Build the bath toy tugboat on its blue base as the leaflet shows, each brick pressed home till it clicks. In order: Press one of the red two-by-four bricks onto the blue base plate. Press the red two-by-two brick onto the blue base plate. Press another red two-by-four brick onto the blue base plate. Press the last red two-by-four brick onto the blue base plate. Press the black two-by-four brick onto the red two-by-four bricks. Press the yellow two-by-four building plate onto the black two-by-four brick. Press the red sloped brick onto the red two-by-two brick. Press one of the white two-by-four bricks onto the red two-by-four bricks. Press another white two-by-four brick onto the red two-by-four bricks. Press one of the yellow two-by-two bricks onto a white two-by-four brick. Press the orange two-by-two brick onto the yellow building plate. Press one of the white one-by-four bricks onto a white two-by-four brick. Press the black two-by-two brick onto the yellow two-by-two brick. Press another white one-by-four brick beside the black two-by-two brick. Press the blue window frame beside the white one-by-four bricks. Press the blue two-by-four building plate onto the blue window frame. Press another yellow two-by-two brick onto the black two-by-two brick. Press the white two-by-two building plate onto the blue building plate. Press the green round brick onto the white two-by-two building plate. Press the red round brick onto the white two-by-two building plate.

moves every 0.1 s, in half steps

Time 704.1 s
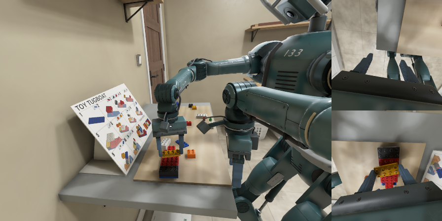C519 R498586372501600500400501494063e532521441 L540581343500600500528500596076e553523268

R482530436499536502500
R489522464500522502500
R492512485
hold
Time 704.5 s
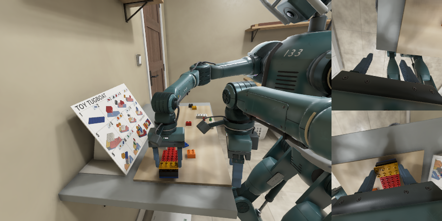C519 R496590365500600501400500508063e534524429 L541581343500600500528500596076e553523268

hold
hold
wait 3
R500506500500502498500
R500510500
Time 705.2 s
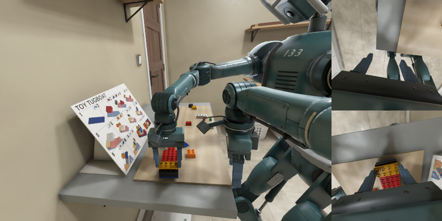C519 R496591365500600500400500509063e534525429 L541581343500600500528500596076e553523268

R500510500
R500508500
R500512500
R502520501
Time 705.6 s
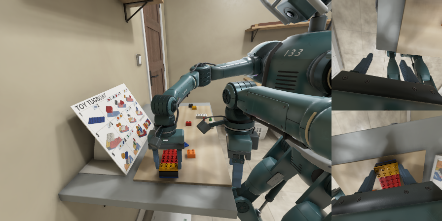C519 R496592365500600500400500509063e534525429 L541581343500600500528500596076e553523268

R502528501
R505534503501500498500
R505530503
R505526503
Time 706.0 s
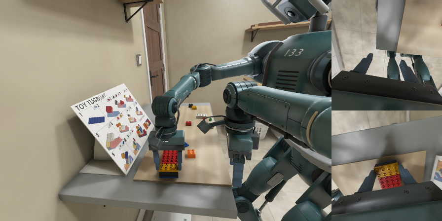C519 R496593365500600500400500509063e534526429 L541581343500600500528500596076e553523268

R502514501
R500502500
R500500500500500498500
R500498500
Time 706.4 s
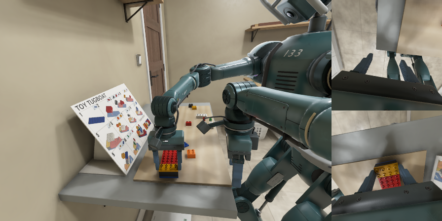C519 R496593365500600500400500509063e534526429 L541581343500600500528500596076e553523268

hold
hold
R500500500502500500510
R500500500502500500509
hold
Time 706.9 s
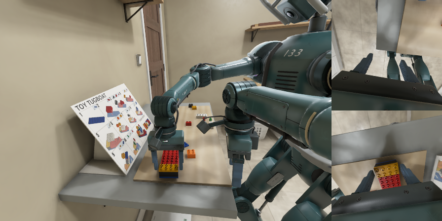C519 R496593365501600501400501509072e534526428 L541581343500600500528500596076e553523268

hold
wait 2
R500492502
R502482508
R507470527
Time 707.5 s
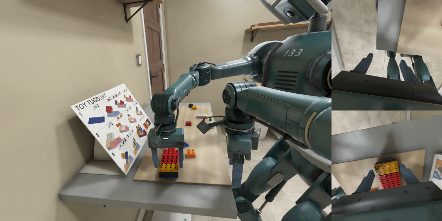C519 R496590366501600501400501509072e534525429 L541581343500600500528500596076e553523268

R514462548498500500472
R522462575500502500500
R528466598
R533480618500502500500
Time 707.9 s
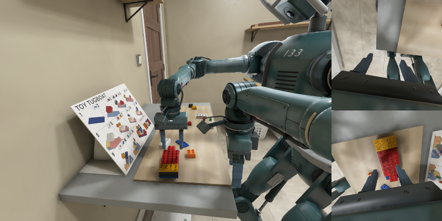C519 R501583384500600500400500510046e532519448 L541581343500600500528500596076e553523268

R538492629
R539500633500502498500
R539502635e549488626
R539502635501502498500
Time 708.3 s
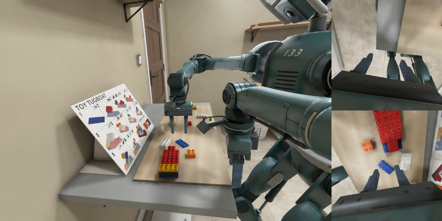C519 R509582412500600500401500511044e540517477 L540581343500600500528500596076e554523268

R539504635
R538512637502502500500
R537518633500502500500
R536524629500502500500
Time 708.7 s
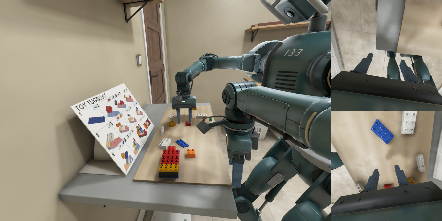C519 R517585441499600499401499513044e558517500 L541581343500600500528500596076e553523268

R536528623
R532530607501502498500e581506554
R525528586e564502536
R514518558502502500500
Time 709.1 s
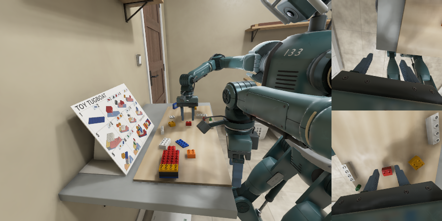C519 R523591463500600500401500514044e576519513 L541581343500600500528500596076e553522268

R509512535
R504506516
hold
hold
hold
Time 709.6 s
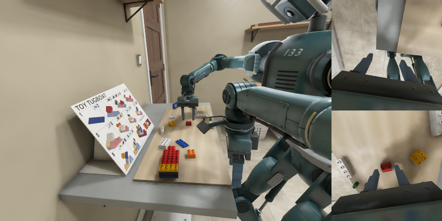C519 R524592466500600500401500514044e579519514 L541581343500600500528500596076e553522268

hold
R500510500
R500520500
R500526500500502500500
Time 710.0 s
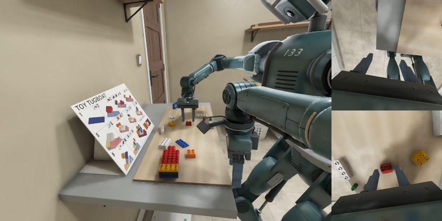C519 R524594466500600500401500514044e579520514 L541581343500600500528500596076e553522268

R500526500
R500520500
R500512500500500500476
hold
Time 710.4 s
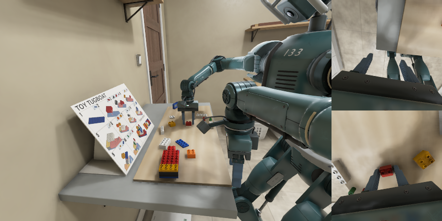C519 R524598466500600500401500515036e578522514 L541581343500600500528500596076e553522268

hold
hold
hold
hold
R497494497500506500500
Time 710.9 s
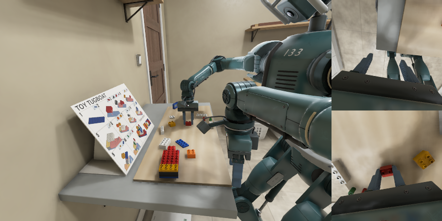C519 R524598466500600500401500516030e578522514 L541581343500600500528500596076e553522268

R495486489500514500500
R492474477500528500500
R488466468500542500500
R483464457498556500500
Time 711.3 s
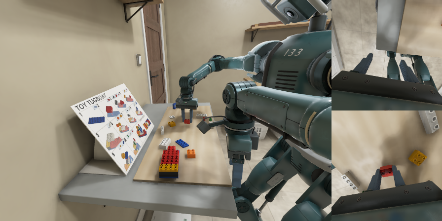C519 R522592460500600500408500540030e575521512 L541581343500600500528500596076e553522268

R481464447498568500500e457488477
R478470444500574500500e452486471
R477478442500578500500e451492469
R477488442498578500500e453498466
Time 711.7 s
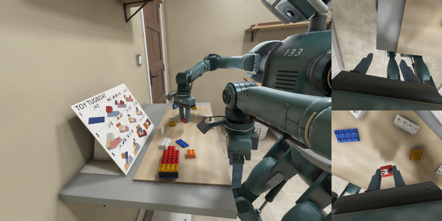C519 R517586448500600500443500582030e565518506 L541581343500600500528500596076e553522268

R477496442498578500500e452502462
R477500442500578500500e453502460
R477500440500580500500e452502456
R477500440498580500500e457502457
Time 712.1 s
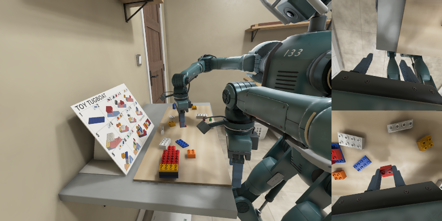C519 R512586435500600500499500600030e555519498 L541581343500600500528500596076e553523268

R477500442498578500500
R478500444500578500500
R479502441500578500500
R479502439500578500500
